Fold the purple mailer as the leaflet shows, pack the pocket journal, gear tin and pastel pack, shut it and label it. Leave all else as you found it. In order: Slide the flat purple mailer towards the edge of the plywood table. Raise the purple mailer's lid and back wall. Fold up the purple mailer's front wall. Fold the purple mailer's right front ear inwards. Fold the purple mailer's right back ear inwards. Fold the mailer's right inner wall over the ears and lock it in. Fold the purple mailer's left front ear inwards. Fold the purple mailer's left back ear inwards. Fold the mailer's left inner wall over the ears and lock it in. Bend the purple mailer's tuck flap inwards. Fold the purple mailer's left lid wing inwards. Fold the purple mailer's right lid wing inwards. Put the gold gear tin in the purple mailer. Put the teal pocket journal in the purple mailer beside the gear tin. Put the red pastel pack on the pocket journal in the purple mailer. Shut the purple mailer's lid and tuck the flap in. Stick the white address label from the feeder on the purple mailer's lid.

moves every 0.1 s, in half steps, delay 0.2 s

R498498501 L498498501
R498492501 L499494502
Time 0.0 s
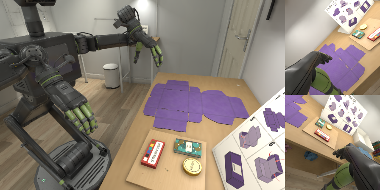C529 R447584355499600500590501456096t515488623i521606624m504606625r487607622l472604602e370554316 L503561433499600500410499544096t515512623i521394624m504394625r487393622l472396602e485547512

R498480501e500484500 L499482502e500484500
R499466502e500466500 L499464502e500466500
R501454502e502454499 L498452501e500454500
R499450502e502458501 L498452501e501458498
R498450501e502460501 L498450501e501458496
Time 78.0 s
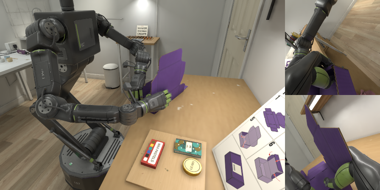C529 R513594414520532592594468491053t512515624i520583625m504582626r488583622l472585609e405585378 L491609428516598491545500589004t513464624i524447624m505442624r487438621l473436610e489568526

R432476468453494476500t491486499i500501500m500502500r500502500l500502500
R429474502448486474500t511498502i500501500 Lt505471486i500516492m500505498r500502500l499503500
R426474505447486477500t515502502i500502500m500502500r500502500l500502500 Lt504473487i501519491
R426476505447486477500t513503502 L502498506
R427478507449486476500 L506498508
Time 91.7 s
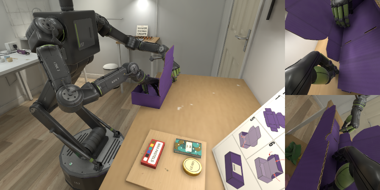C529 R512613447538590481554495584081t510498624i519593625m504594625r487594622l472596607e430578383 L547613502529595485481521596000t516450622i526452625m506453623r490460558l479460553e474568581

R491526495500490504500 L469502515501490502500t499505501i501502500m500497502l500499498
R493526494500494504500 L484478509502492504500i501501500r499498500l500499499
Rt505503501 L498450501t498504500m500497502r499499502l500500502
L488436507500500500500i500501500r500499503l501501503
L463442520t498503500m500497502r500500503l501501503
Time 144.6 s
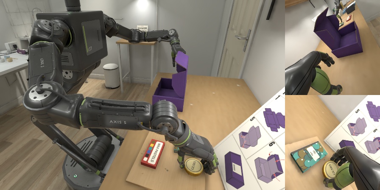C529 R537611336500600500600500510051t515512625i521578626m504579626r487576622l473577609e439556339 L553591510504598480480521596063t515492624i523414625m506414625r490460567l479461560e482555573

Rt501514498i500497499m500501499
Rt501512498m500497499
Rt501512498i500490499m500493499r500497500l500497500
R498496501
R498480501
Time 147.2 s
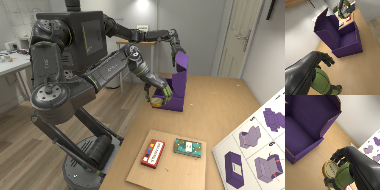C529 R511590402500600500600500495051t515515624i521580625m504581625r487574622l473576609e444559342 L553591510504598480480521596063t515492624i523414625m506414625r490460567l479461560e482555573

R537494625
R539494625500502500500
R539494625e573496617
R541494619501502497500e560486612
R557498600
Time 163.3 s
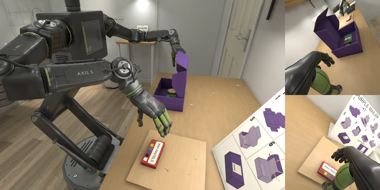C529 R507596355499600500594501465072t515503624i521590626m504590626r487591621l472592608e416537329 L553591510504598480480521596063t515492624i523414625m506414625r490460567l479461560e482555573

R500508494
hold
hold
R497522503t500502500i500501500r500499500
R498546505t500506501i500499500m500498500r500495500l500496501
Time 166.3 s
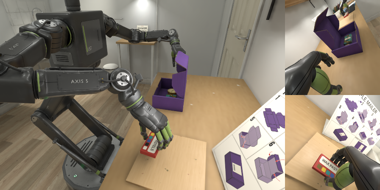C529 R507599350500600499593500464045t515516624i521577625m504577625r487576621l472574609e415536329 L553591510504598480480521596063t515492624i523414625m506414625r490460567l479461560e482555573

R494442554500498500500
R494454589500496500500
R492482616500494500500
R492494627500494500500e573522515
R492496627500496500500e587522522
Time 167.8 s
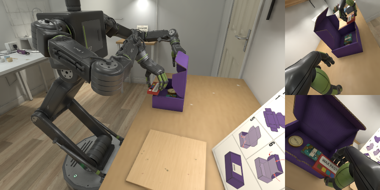C529 R516589436500600499596500472045t515516624i521577625m504577625r487576621l472574609e476548368 L553591510504598480480521596063t515492624i523414625m506414625r490460567l479461560e482555573

R578516522t498513498i500494500m501495499r500499500
R574534495
R545560488
R516576491e490532502
R502570495
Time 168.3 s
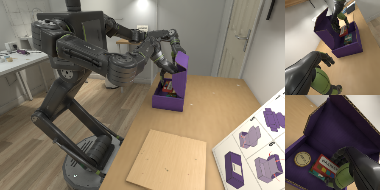C529 R534597443499600499596501473045t514517624i521577626m504577625r487576621l472574609e481551378 L553591510504598480480521596063t515492624i523414625m506414625r490460567l479461560e482555573

R500548496501500497500
R498524496
R497506497t501513498
hold
hold
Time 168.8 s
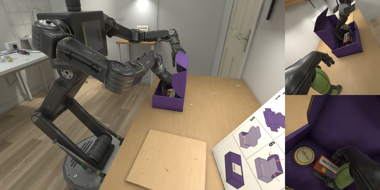C529 R534609442500600500596500473045t514517624i521577626m504577626r487576621l472574609e479556379 L553591510504598480480521596063t515492624i523414625m506414625r490460567l479461560e482555573

hold
hold
R499496498
R498496496
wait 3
Rt500506500i500497500m500497500r500499500 L535508464503500501500
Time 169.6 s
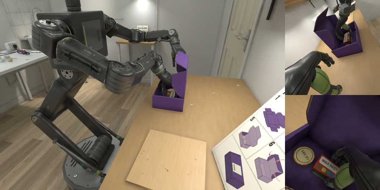C529 R534609442500600500596500473046t515516624i521577626m505577626r487576621l472574609e479556378 L553591510504598479480521596063t515492624i523414625m506414625r490460567l479461560e482555573

Rt500499500i500499500m500499500r500499500 L572518429504500505500
Rt500498500i500502500m500502500r500502500l500502500 L579522409504504505500
R499496498t500497500i500505500m500505500r500505500l500505500 L568522402503510503500
R497488499t500493500i500510500m500510500r500510500l500514500 L546522398503518501500
R496476500i500507500m500507500l501510501 L526520396502524499500
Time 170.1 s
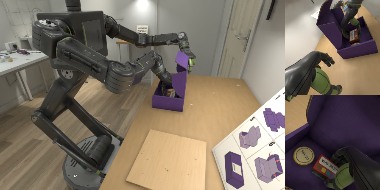C529 R535609442500600500596500473050t515514624i521579626m504579626r487578622l472576609e479556378 L568597493499598482483518597063t515492624i523414625m506414625r490460567l479461560e499560552

R496446500 L505516398501528497500
R492418501t500502500i500497499m500497499r500498500l500499500e514458496 L491514400501530497500
R468410507503498501500t501508500i500499500m500498499 L480510404499530498500
R441416514505496502500t500506500i500497500m500495500r500495500l499498499 L471510410499528498500
R430418518506494504500t500504500i500497500m500499500r500496500l500497500 L469508411501528497500
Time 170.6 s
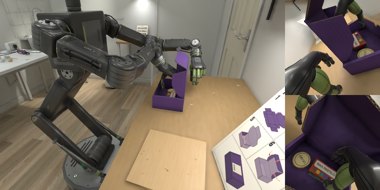C529 R532593443500600501596500473058t515511624i521584625m504584625r487584622l473585610e481549377 L570602465494598483509518598063t515492624i523414625m506414625r490460567l479461560e510559526

R432414518509492507500t501512499i500491500m500496500r500496500l500496500 L469506415502528499500
R458400509515490509500t500502500i500495500m500496500e504454483 L480502448500516500500
R488386498517488510500t500506500i500497500r500497500l500497500e502422473 L493500483
R501378497517486510500t499497500i500499500m500497500e499422477
R512380497517486510500t500499500m499500500e498444484
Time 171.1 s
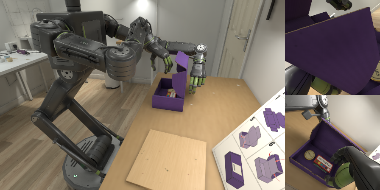C529 R519567446494599511598508482044t515519624i521577625m504578625r487579622l473580609e481536373 L565604448492598485526517595063t515492624i523414625m506414625r490460567l479461560e512556510

R544412486520484511500t500497500m500499500e495472489 Le502494499
R578444474522482512500m500499500
R601470467522484512500
R605492467522486510500
R600520469519486509500
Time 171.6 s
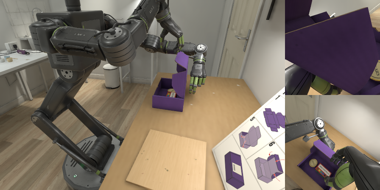C529 R531546442482595526598520498044t515517624i521577625m504577625r487577622l473579609e481528370 L565604449492598484526517595063t515492624i523414625m506414625r490460567l479461560e512555511

R584542474516488506500
R548534484510492502500
R513514495
hold
hold
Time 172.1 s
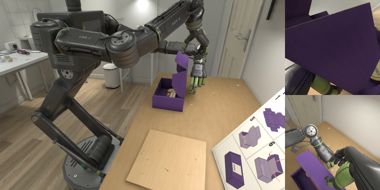C529 R552552436471588537596526512044t515517624i521577625m504577625r487577622l473579609e484532376 L565604449492598484526517595063t515492624i523414625m506414625r490460567l479461560e512556511

hold
R498500501
R499500503
hold
hold
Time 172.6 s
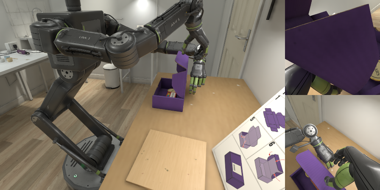C529 R552552436472589537596526512044t515517624i521577625m504576625r487577622l473579609e483532376 L565604449492598484526517595063t515492624i523414625m506414625r490460567l479461560e512556511

R496498502
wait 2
R497510540498500496500 L486498504
R493522577499500492500 L474498506
R474530584498498484500 L470500510500502500500
R456534566498498475500e490536487 L473500509
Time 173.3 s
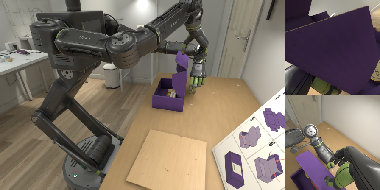C529 R552554442474589536596524512044t515517624i521577625m504576625r487577622l473579609e485534380 L563604449492598485526517595063t515492624i523414625m506414625r490460567l479461560e511558515

R436540540500500463500 L482498503
R422544522500500454500
R422548515503500449500 Li501499500
R426554516504500442500
R437554511508500440500
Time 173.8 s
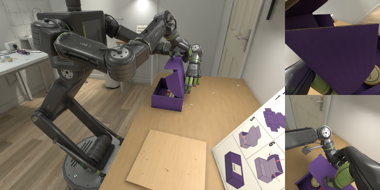C529 R538565456504594535599492512044t515518624i521577626m504576625r487577622l473579609e477548370 L559604450492598485527517595063t515492624i523415625m506414625r490460567l479461560e510561518

R449552508509500444500i500499500
R472550501507500460500
R500546496t499500501e467540494
R517536495498502505500e499502498
R522524495495502519500
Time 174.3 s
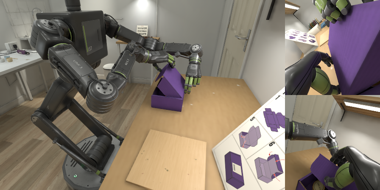C529 R527577459544580541585448509045t516517624i521577626m504576625r487577622l473579609e463569365 L559604450492598484527517595063t515492624i523414625m506414625r490460567l479461560e510561518

R522516495494500526500t498501500 Li501498500
R519514494493500529500
R509516496t497502499
R499520498498502501500
R488526498500500489500t496503499
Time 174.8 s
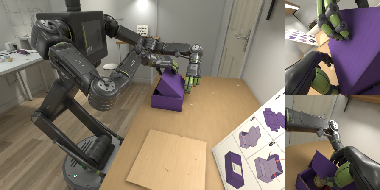C529 R531583458529588538593465511046t517516625i521576626m504576625r487577622l473579609e468563366 L559604450492598484527517595063t515492624i523414625m506414625r490460567l479461560e510561518

R482528499502500484500t496504499
R480530500502502484500
R479532502502502488500t498504500i500498500r500494500l500494500
R485524500t499508499i500495499m500496499
R493512499t501509499r500499500
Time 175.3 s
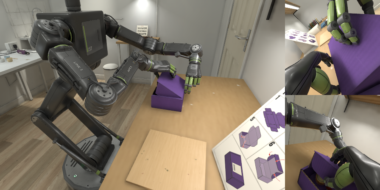C529 R528589459537584539589456509049t515515624i521578626m504579625r487577622l473579609e461572366 L559604450492598484527517595064t515492624i524413625m506414625r490460567l479461560e510561518

R497504499500500500500t501510499i500497499
R497504499r500498499
hold
R497502499499500503500t500508499r500498500 Li501500501
R497500499497500514500t500503500i500499500m500498500r500499500e519478499
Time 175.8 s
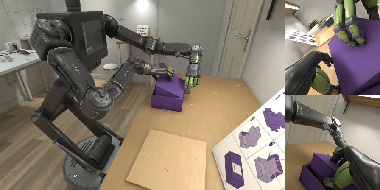C529 R527591459539583539588454509048t516515624i521576625m504580625r487577622l473573609e460574366 L559604450492598484527517595064t515492624i524413625m506414625r490460567l479461560e510561518

R494496502496500532500t500499500i500501500m500501500r500501500l500501500
R492494506494500542500t500497500i500503500m500502500r500502500l500503500
R490494506494500542500t499500500i500501500m500499500r500499500l500501500
R487500505495498535500t499499500i500503500m500501500r500501500l500503500 Li500500499
R484510502497496525500t499498500
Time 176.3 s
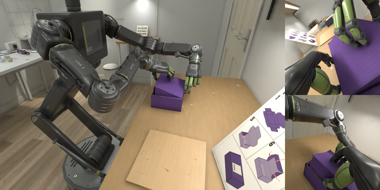C529 R525591460515592536597480511053t516512625i521578625m504583625r487581622l473575609e468565368 L559604450492598485527517595064t515492624i525413626m506414625r490460567l479461560e510561518

R486520497499498513500t499492500i500510501m500509500r500509500l500513500 Li499500499
R490526496r501508500e494504496
R494528496500500500500t500495500m500504500r501507499
R497526499500500496500t500499500m500499500r500505499
R497518499500500496500l500502499
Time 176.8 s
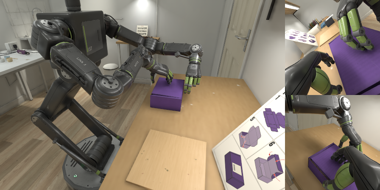C529 R522595460504594534599491513068t515506625i521587626m504590625r488589622l473588609e469564368 L559604450492598484527517595063t515492624i524414625m506414625r490460567l479461560e510561518

R497512499501500497500t500502500m500498500r499499501l500501500 Lt500497500i500503500m500502500
R504490498497498499500t500504500i500497500m500495500r499495501l500497500 L506472500t500494500r500500499l500500499
R511460495494494500500i500495500m500493500r499494501l500494500 L512438497t500498500m500501500
R516438487492492497500t500504500i500492500r499495500 L507426506504500498500t500495500i500505500m500505500
R510438472491492495500t500504500i500497500m500495500r500495500l500496500 L496436521508500499500t500493500i500508500m500507500
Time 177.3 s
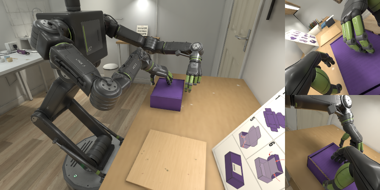C529 R523594459508594533598487515062t515508625i521585626m504585625r488586621l473585609e469563368 L561598450492598484527517595057t515488624i524416625m506415625r490460566l479461559e511558518

R504454436488490492500i500496500m500495500r500495500 L485452541513498499500t500490500i500511500m500512500
R500472396485486491500t500504500i500497500m500495500r500495500l500497500e457454418 L475466554517498499500t500494500i500503500m500502500
R495484374483484490500t500504500e435452406 L471474560521500498500t500501500i500501500m500501500e496484554
R494490370483486490500t500501500m500499500r500498500e424456412 L472476562521500498500t500495500i500507500m500507500
R494492370483486490500t500508499i499495499m500497499 L474474563522498500500t500490500i500511500m500512500
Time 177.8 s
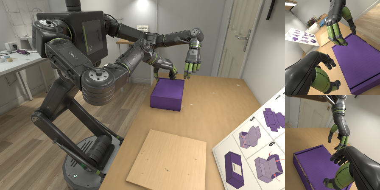C529 R525584437512597521594482528050t515514625i521579626m504578625r488579621l473580609e462551352 L557586462494600498526504596041t515480624i524425625m506423625r490460566l478461559e511553529

R493492369483486490500t500501500i500498500m500499500r500498500l500499500 L474476563522498500500t500489500i500511500m500512500
R488492368489486489500t500506499i500496499m500498499 L480482545514500498500t500496499i500502499m500502499
R481496371495486489500t500501500i500499500m500499500r500498500l500498500 Lt500501500i500501500m500501500
R475498372501488487500t500503500i500498500 L496498502t500496499i500502500m500503500
R468500377505488485500t500499500i500501500 L499498498501500502500t501484495i499509498m500509497r500499498l500500498
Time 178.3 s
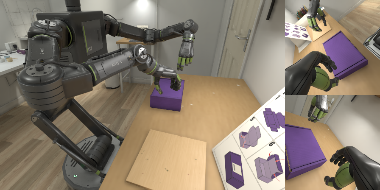C529 R522582401520597512587477542041t515519624i521574625m504576625r488577621l473579609e435541333 L552581475495599512526490596022t515472624i524435625m506434625r490460566l478461559e510550539

R468500386507488486500t500502500i500499500r500498500l499498500 Lt503473490i498514496m500513495r500500497l501500497
R470500398507490486500t500506499i500496499m500499500 Lt500501500i500499500m500500501r500500501l500500501
R473498405507492486500t500501500i500499500m499500500r500497500l500497500 Lt498512505i501494502m500495503
R467500405508490488500i500499500m500499500e444504502 Lm500493503l500500502
R460502404508488488500t500502500i500499500r500499500e450508504 Lt499506502
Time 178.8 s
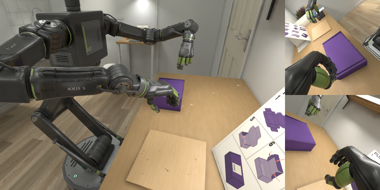C529 R515582370532593520579462548035t516523624i521572625m504575625r488574621l472576609e410535328 L552581475494599512526489596007t516463622i523440624m506440624r490460565l478461559e510550538

R464500420507490486500t500509499i500496500m500498500e465506504
R482496462t500499500i500501500e482510503
R496498495e494514502
Re499518503
Re497520503
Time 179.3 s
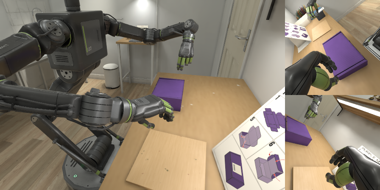C529 R509583354538589527573454551034t515523624i521572625m504573625r488573621l473575609e402537329 L552581475494599512526489596016t515468624i524438625m506438625r490460566l479461559e510550538

Re500526504
R497498503e496530506
Re499534507
Re499538509
Re501546513
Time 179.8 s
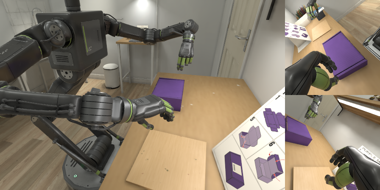C529 R509583354538589526573454551037t515521624i521573625m504573625r488573621l473575609e401544330 L552581475494599512526489596016t515469624i524438625m506438625r490460566l479461559e510550538

Re502548514
Re504548516
Re508556520
R500498504e513560525
Re516560528
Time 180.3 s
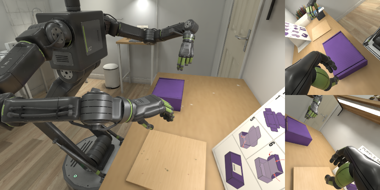C529 R509582354538589526573454551037t515521624i521573625m504573625r488573621l473575609e401558335 L552581475494599512526490596016t515469624i524438625m506438625r490460566l479461559e510550538

R493498499500502500500i500501500m500501500e510556528
R463502468502510490500t500504500i500498500m500499500e467544531
R431506438506520482500t500501500i500498500r500499500l500499500e425538538
R406510426506526478500t500504500m500499500
R394514427507530475500t500499500
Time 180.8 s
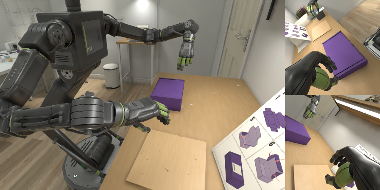C529 R502583346546585525573448544034t515523624i521572625m504573625r488573621l473575609e395572344 L552581475494599512526490596016t515469624i524438625m506438625r490460566l479461559e510550538

R388514430506534474500t500502500 L499498503
R386516430504534474500t499499500l500499500
R387516432505534476500t500501500r500499500
R390516433507534475500t500499500
R392518428506534474500t500502500
